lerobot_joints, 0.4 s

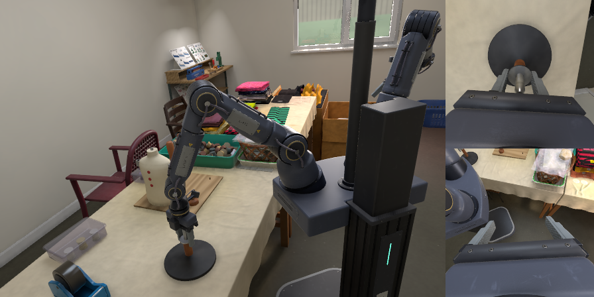R joints 111 -2 54 103 25 90 47, 280 -382 407, 23 65 -73, 94 -33 0, 110. L joints 89 32 4 103 -7 25 43, 85 598 98, 0 0 -100, -83 -55 0, 47. Torso joints 584. Base. Camera -765 636 816, 88 -22 -41, -29 -95 -11
{"right_j1.pos": 110.8, "right_j2.pos": -2.1, "right_j3.pos": 53.5, "right_j4.pos": 102.9, "right_j5.pos": 24.6, "right_j6.pos": 89.7, "right_j7.pos": 46.9, "right_grip.pos": 100, "left_j1.pos": 89.4, "left_j2.pos": 31.9, "left_j3.pos": 3.7, "left_j4.pos": 103.2, "left_j5.pos": -7.0, "left_j6.pos": 25.2, "left_j7.pos": 42.7, "left_grip.pos": 43, "t1.pos": 584.2, "forward.pos": 0.0, "left.pos": 0.0, "turn_left.pos": 0.0}

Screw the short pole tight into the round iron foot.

{"right_j1.pos": 110.8, "right_j2.pos": -2.2, "right_j3.pos": 53.5, "right_j4.pos": 102.8, "right_j5.pos": 24.7, "right_j6.pos": 89.8, "right_j7.pos": 46.9, "right_grip.pos": 100, "left_j1.pos": 98.6, "left_j2.pos": 33.0, "left_j3.pos": 16.0, "left_j4.pos": 103.3, "left_j5.pos": -21.5, "left_j6.pos": 26.2, "left_j7.pos": 4.4, "left_grip.pos": 34, "t1.pos": 583.8, "forward.pos": 0.0, "left.pos": -0.1, "turn_left.pos": 0.0}
